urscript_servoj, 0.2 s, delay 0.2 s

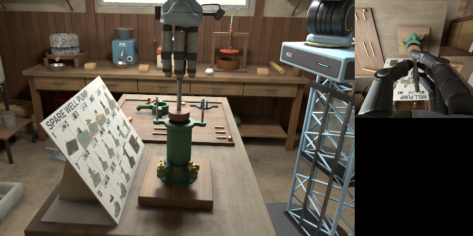R joints -28 30 -7 98 6 51 -54, 688 261 1226, 1 2 -100, 31 95 2, 7, tips 0 -13 175, 30 -1 175, 0 17 179, -30 3 176. Torso joints 707. Base. Camera 859 985 1392, -21 -90 -37, -98 21 2
servoj([-0.4824, 0.5302, -0.1271, 1.7161, 0.1017, 0.8862, -0.9468])
rq_move(243)
set_thumb([0.000, -0.013, 0.175])
set_index([0.030, -0.001, 0.175])
set_middle([0.000, 0.017, 0.179])
set_ring([-0.030, 0.003, 0.176])
set_torso([0.707])
set_base([0.000, 0.000, 0.0000])

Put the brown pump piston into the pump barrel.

servoj([-0.4823, 0.5240, -0.1234, 1.7407, 0.1056, 0.8565, -0.9482])
rq_move(255)
set_thumb([0.000, -0.006, 0.172])
set_middle([0.000, 0.005, 0.174])
set_ring([-0.030, 0.004, 0.176])
